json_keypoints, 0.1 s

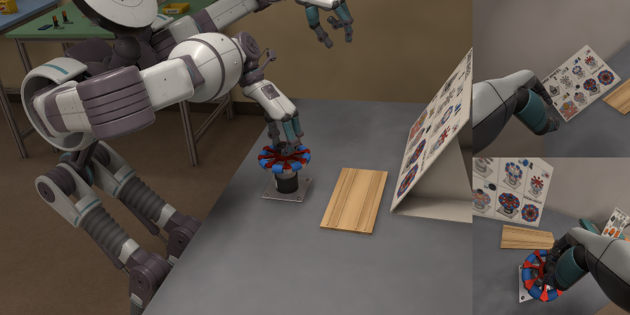R 612 13 137, -1 1 -100, 91 -41 -1, 27, tips 22 34 153, 34 81 154, 9 82 154. L 639 330 301, 32 7 -94, -95 0 -32, 22, tips 21 -29 153, 22 -87 155, 9 -55 92. Camera 1196 -1035 815, -49 71 -50, 85 50 -13
{"right": {"points": [612.7, 11.6, 256.8, 590.3, 22.9, 137.1, 633.5, 3.3, 136.5], "thumb": [21.5, 33.6, 153.3], "index": [34.1, 81.3, 154.3], "middle": [8.9, 81.6, 153.9]}, "left": {"points": [600.7, 321.9, 414.8, 619.4, 329.7, 294.7, 659.0, 329.8, 308.2], "thumb": [21.2, -28.7, 153.1], "index": [22.2, -87.3, 155.0], "middle": [8.8, -54.6, 92.3]}}

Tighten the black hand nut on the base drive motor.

{"right": {"points": [613.2, 11.8, 257.8, 597.2, 19.5, 137.8, 627.5, 2.7, 137.7], "thumb": [21.5, 34.6, 153.3], "index": [34.1, 82.3, 154.3], "middle": [8.8, 82.6, 153.9]}, "left": {"points": [601.1, 321.1, 415.0, 619.7, 328.8, 294.8, 659.7, 328.9, 308.4], "thumb": [21.4, -28.4, 153.1], "index": [22.2, -86.3, 154.2], "middle": [8.8, -54.7, 92.2]}}
